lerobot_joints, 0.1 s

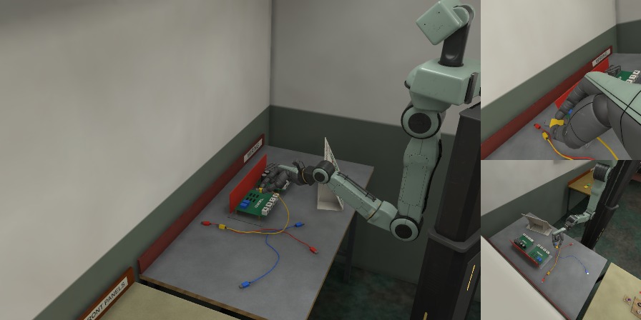R joints -19 -7 125 -5 -57 72, 578 198 229, 43 68 -59, 84 -55 -2, 4, tips 20 38 148, 21 69 150, 8 54 75, -13 51 67. Torso joints 721. Base. Camera -557 1321 1221, 66 -58 -48, -66 -75 -1
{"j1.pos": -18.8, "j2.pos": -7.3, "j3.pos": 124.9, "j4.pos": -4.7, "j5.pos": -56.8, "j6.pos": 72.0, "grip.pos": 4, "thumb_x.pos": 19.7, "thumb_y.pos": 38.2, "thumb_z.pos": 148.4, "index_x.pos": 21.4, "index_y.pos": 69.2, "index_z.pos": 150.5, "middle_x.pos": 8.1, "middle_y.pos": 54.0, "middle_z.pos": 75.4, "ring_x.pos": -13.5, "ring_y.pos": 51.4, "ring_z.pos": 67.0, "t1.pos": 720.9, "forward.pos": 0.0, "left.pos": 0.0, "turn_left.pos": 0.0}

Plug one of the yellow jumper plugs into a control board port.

{"j1.pos": -21.1, "j2.pos": -9.8, "j3.pos": 123.2, "j4.pos": -17.6, "j5.pos": -57.3, "j6.pos": 83.3, "grip.pos": 0, "thumb_x.pos": 20.2, "thumb_y.pos": 46.5, "thumb_z.pos": 146.3, "index_x.pos": 23.2, "index_y.pos": 60.3, "index_z.pos": 147.2, "middle_x.pos": 8.0, "middle_y.pos": 53.2, "middle_z.pos": 76.1, "ring_x.pos": -13.4, "ring_y.pos": 51.0, "ring_z.pos": 67.2, "t1.pos": 720.9, "forward.pos": 0.0, "left.pos": 0.0, "turn_left.pos": 0.0}
